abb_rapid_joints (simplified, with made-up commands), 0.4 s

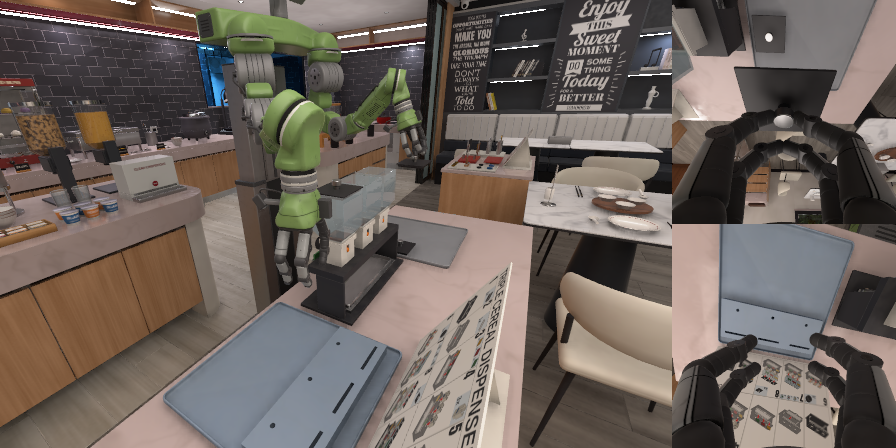R joints 40 45 30 26 136 125 -8, 542 -582 270, 0 0 -100, -24 97 0, 58, tips 19 -37 146, 18 37 147, -18 37 146, -18 -37 147. L joints -16 -24 87 65 44 -136 -26, 525 98 362, 39 1 -92, -1 100 1, 16, tips 18 16 145, 18 -16 145, -18 -5 142, -18 4 141. Torso joints 802. Base. Camera 850 -953 559, -50 77 -39, 85 53 -3
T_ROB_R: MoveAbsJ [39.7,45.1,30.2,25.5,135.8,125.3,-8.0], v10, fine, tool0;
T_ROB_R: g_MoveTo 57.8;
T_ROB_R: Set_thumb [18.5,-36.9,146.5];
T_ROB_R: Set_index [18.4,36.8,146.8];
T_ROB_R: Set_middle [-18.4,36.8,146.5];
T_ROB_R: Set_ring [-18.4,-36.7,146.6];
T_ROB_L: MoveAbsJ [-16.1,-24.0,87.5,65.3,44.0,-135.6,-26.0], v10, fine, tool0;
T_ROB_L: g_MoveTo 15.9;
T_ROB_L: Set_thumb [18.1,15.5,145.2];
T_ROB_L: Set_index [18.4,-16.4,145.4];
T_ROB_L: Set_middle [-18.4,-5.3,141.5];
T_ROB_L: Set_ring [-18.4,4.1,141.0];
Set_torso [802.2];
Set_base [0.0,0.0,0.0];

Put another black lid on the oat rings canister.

T_ROB_R: MoveAbsJ [39.8,44.9,30.6,25.6,135.6,125.7,-8.2], v10, fine, tool0;
T_ROB_R: g_MoveTo 58.0;
T_ROB_R: Set_thumb [18.5,-36.7,146.5];
T_ROB_R: Set_index [18.4,37.6,146.4];
T_ROB_R: Set_middle [-18.4,36.7,146.4];
T_ROB_R: Set_ring [-18.4,-36.9,146.7];
T_ROB_L: MoveAbsJ [-27.8,-7.3,84.1,52.0,41.6,-138.2,-14.7], v300, fine, tool0;
T_ROB_L: g_MoveTo 1.4;
T_ROB_L: Set_thumb [19.0,-13.7,128.8];
T_ROB_L: Set_index [18.4,25.9,118.5];
T_ROB_L: Set_middle [-18.4,23.7,122.0];
T_ROB_L: Set_ring [-18.4,-24.3,121.6];
Set_base [0.0,-0.1,0.0];
